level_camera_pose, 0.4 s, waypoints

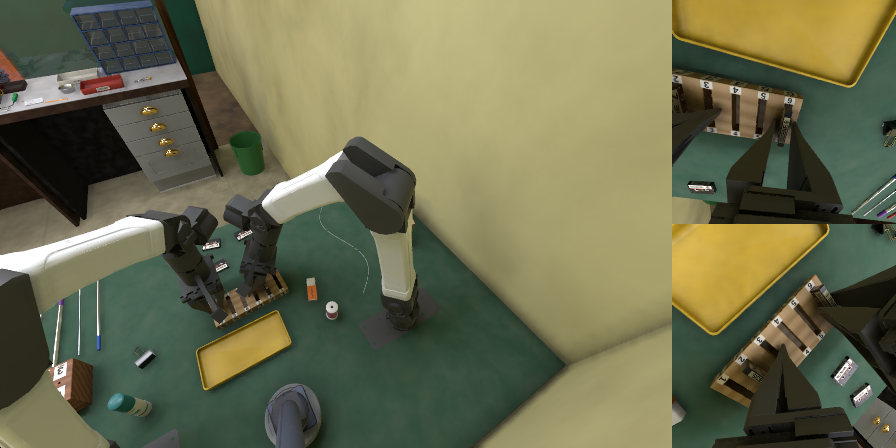R -207 610 308, -36 91 -21, -93 -36 1, 0. L -277 609 266, 0 100 0, -84 -1 -54, 22. Camera 642, 0 76 65, 100 0 0
R448652327464591479407464501000 L431652317500600500416499446022

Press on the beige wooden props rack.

R448652327465591479407464501000 L431651316499600498416498446022
